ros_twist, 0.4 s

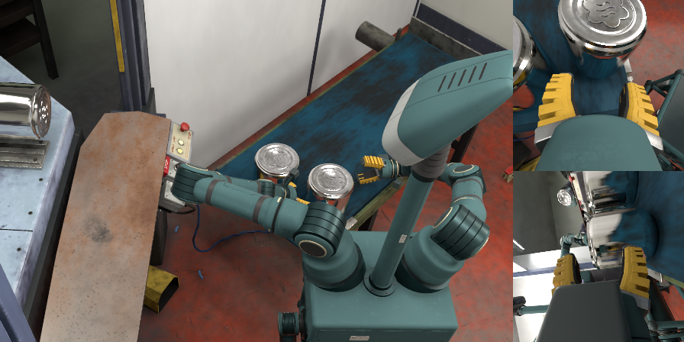R 585 -65 130, -11 99 1, 0 0 -100, 63. L 449 166 140, 40 -66 -63, -86 -51 0, 62. Camera -855 435 1812, 65 -6 -76, -2 -100 6

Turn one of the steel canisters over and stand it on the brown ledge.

right_twist: {linear: {x: 0.004, y: -0.002, z: 0.001}, angular: {x: 0.00, y: 0.00, z: -0.01}}
right_gripper: {position: 0.062}
left_twist: {linear: {x: 0.007, y: 0.001, z: 0.000}, angular: {x: 0.00, y: 0.00, z: 0.00}}
left_gripper: {position: 0.061}
